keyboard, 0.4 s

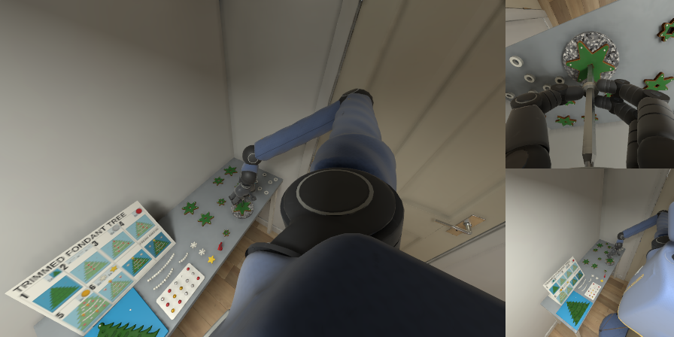R -65 787 597, -18 95 25, -82 0 -57, 16, tips 0 -21 159, 15 19 159, -15 17 161. Base. Head -55 43. Camera 899, 0 68 73, 100 0 0

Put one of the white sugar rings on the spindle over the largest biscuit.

> f59 x15 thumb 0 1 0
